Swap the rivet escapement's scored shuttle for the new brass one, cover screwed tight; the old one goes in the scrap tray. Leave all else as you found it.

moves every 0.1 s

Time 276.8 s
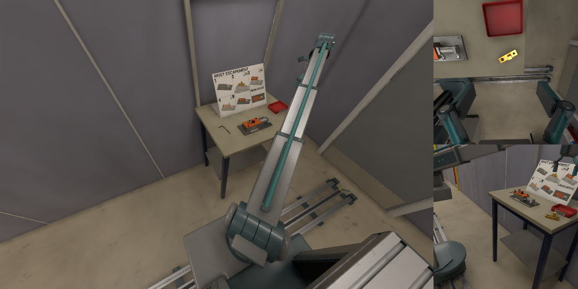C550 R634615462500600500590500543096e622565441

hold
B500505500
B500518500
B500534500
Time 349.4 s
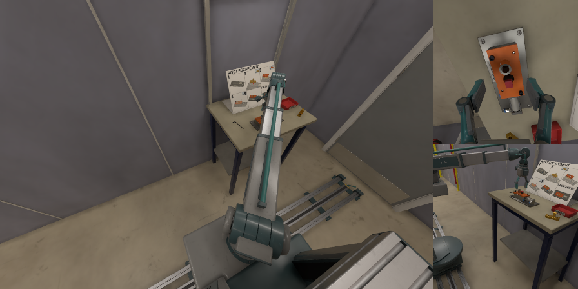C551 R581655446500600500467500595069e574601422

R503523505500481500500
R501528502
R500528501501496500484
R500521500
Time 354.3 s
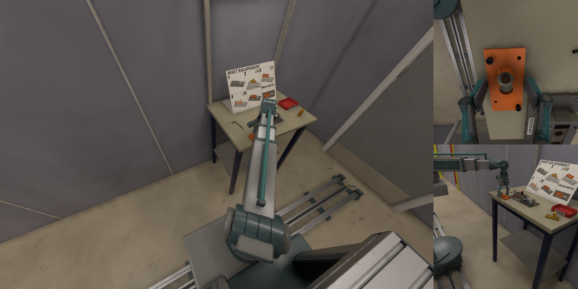C551 R567675415500600500456500590069e560619391

hold
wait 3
R500486500
R500472500
R500458500
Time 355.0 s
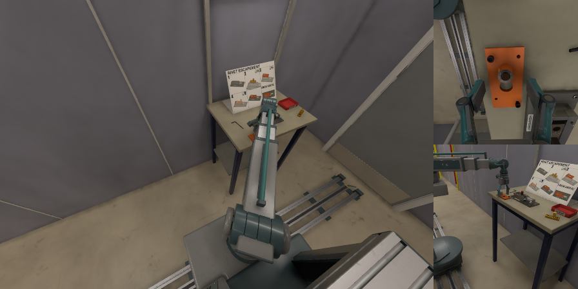C551 R567673415500600500456500590069e560616390

R501452502
R505452510
R511458521500500500460
R520471539
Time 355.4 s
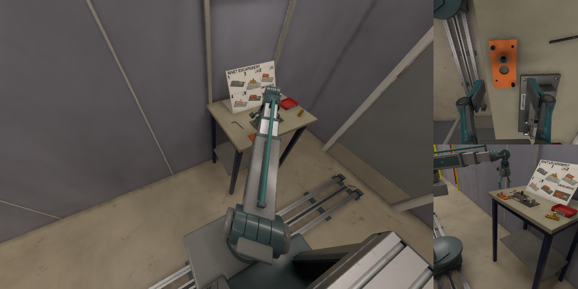C551 R568657417500600501456499590069e561604393

R528485554
R533494565
R534498567
R530499559
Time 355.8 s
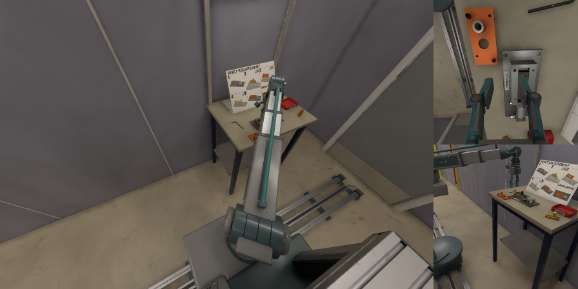C551 R577653436499600500456500590035e570600412

R524500547500500499500
R515500530
hold
hold
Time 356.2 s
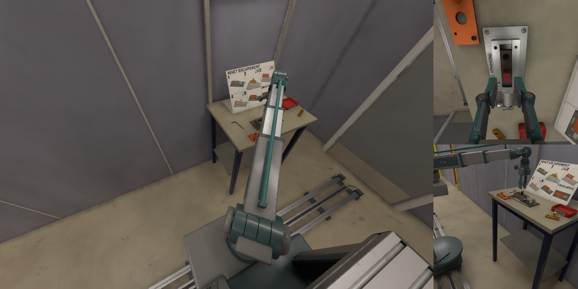C551 R583653448500600500456500590029e576600424

hold
hold
R500511500
R500521500
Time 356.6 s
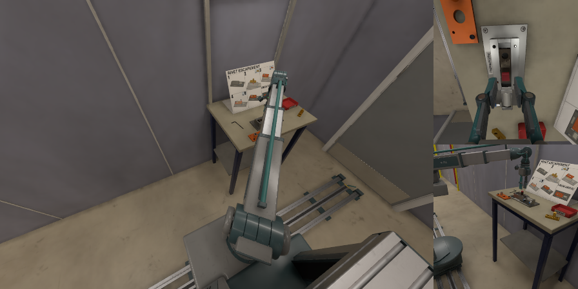C551 R583653448500600500456500590029e576600425

R500528500
R500528500
R500520500
hold
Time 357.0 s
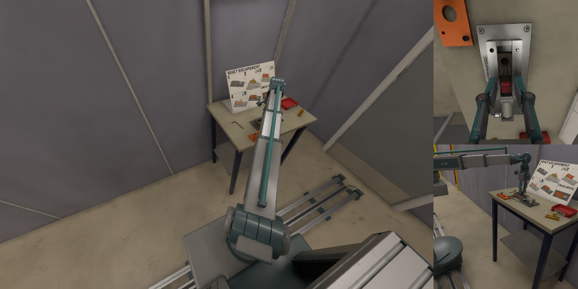C551 R583662448500600500456500590029e576608424

hold
R500501500500500500480
hold
hold
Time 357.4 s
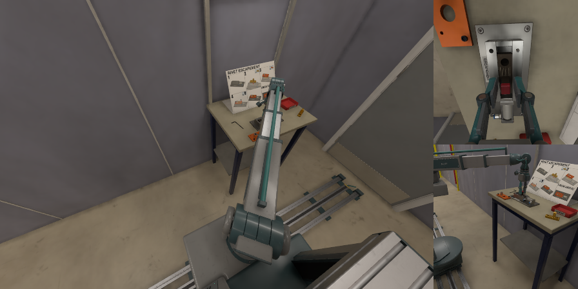C551 R583663448500600500456500590023e576608424

hold
hold
hold
hold
R500500500500500500494
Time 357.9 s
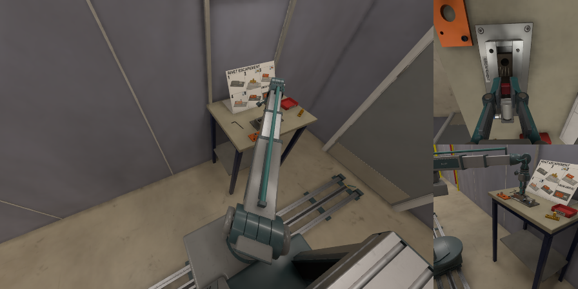C551 R583663448500600500456500590013e576608424

hold
hold
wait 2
R500493500
R500486500
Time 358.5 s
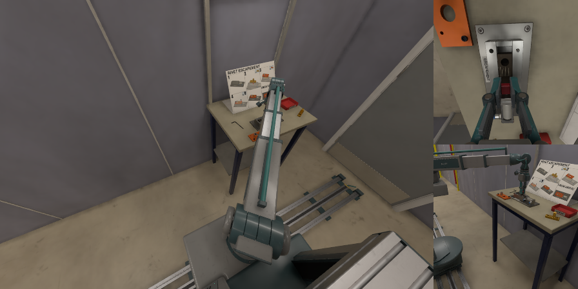C551 R583663448500600500456500590013e576608424

R500475500
R503467502
R516467513500502500500
R532473527500504500500
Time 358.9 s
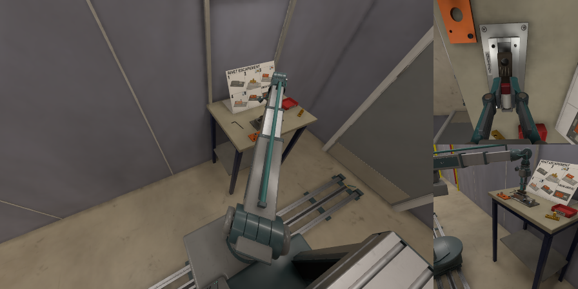C551 R584654449500600500456500590013e577601425

R547483540500505501500
R557491548500506500500
R563496552500506500500
R564498554500506500500
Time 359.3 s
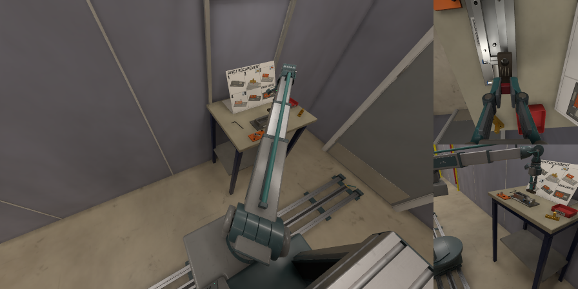C551 R601650463500600500462500592013e592597440

R565499554500506500500
R565499554500507500500
R566499554500507499500
R565500554501507499500
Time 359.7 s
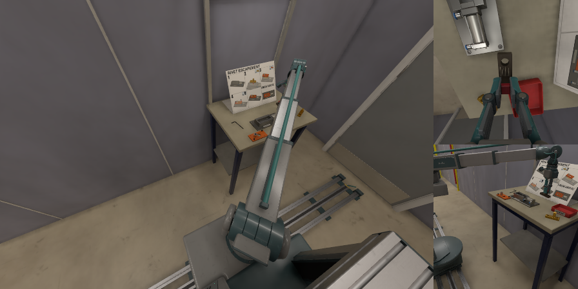C551 R621650480500600499469500595013e611596458

R563502553501506500500
R558506548501506500500
R542517535
R526526520
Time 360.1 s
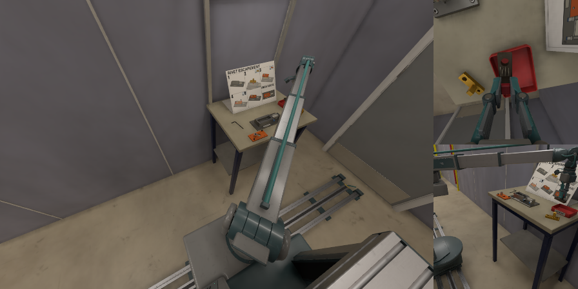C551 R640652496500600500475500597013e629598474

R511523509
R503513503
hold
hold
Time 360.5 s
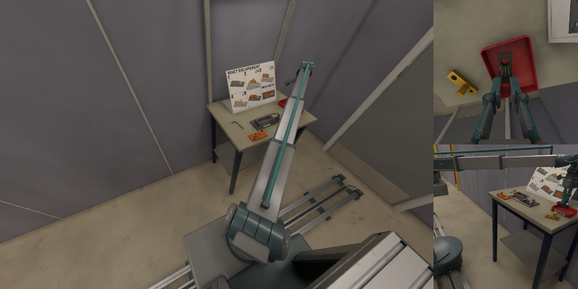C551 R643658498500600500476500597013e631603476

hold
hold
R499506500
R499513500
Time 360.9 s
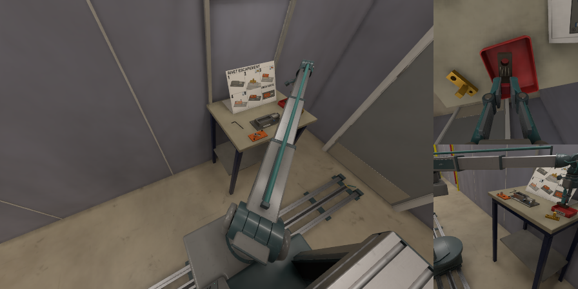C551 R643658498500600500476500597013e631603476

R499519500499501500500
R499521500
R499519500
R499516500
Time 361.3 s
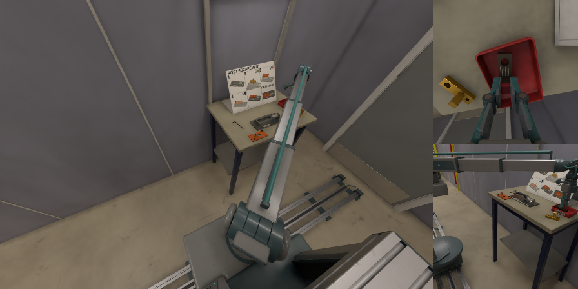C551 R642665498500600499476501597013e631609476

R499512500
R499508500
hold
R500502500500500500515
